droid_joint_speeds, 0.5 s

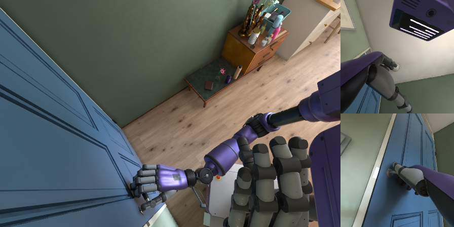R joints 15 9 -49 96 -86 -30 118, 780 102 938, 77 51 -37, 50 -13 86, 0, tips 113 168 139, 40 140 184, 9 148 194, -23 137 185, -56 120 159. L joints 27 13 -40 138 -4 3 51, 441 -82 1501, 25 -93 28, 6 -28 -96, 168, tips 26 19 216, 37 -183 218, 7 -183 219, -22 -184 213, -49 -181 180. Torso joints 527. Camera 599 28 1867, 12 -39 -91, -98 -18 -5

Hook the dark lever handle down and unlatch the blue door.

[-0.14, -0.15, 0.08, 0.11, 0.63, -0.06, -0.20, 1.00, 0.000, -0.002, 0.000, 0.000, 0.000, 0.000, -0.002, -0.002, 0.000, 0.000, 0.000, 0.000, 0.000, 0.000, 0.000, 0.00, 0.00, 0.00, 0.00, 0.00, 0.00, 0.00, 0.00, 0.000, 0.000, 0.000, 0.000, 0.000, 0.000, 0.000, 0.000, 0.000, 0.000, 0.000, 0.000, 0.000, 0.000, 0.000, -0.001]
